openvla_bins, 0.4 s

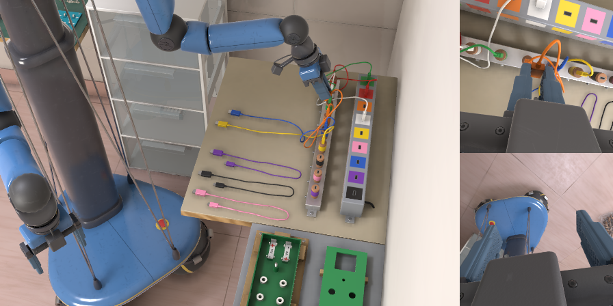R -367 215 1340, 4 63 78, -79 50 -37, 94. L 260 -167 1700, 45 63 63, -16 75 -64, 15. Base. Camera 1387, -3 -63 -78

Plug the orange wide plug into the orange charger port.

128 128 128 128 128 128 255 195 122 153 118 185 91 1 128 128 128
